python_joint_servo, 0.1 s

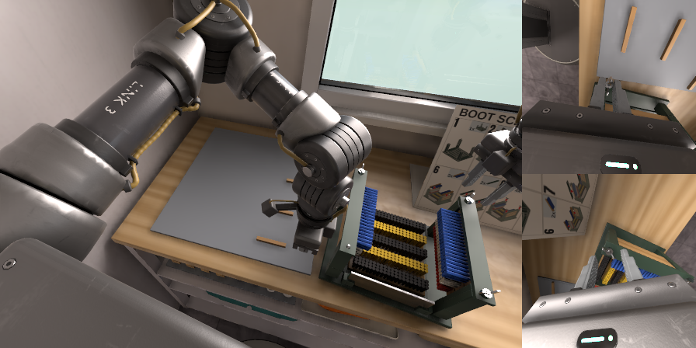R joints 111 28 -119 83 -74 21 16, 598 -282 204, 0 0 -100, -80 -60 0, 42. L joints 103 1 -113 117 -64 1 118, 390 32 107, 1 0 -100, 100 7 1, 14. Torso joints 737. Base. Camera 123 29 630, 61 25 -76, 38 -93 0
right.servo_j([1.940, 0.487, -2.069, 1.443, -1.294, 0.360, 0.281])
right.gripper.move(0.042)
left.servo_j([1.799, 0.011, -1.980, 2.049, -1.109, 0.017, 2.062])
left.gripper.move(0.014)
torso.move(0.737)
base.move(0.000, 0.000, 0.000)

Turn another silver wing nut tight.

right.servo_j([1.938, 0.487, -2.069, 1.444, -1.293, 0.358, 0.282])
left.servo_j([1.917, 0.016, -1.908, 2.073, -1.120, 0.144, 1.984])
left.gripper.move(0.000)
torso.move(0.738)
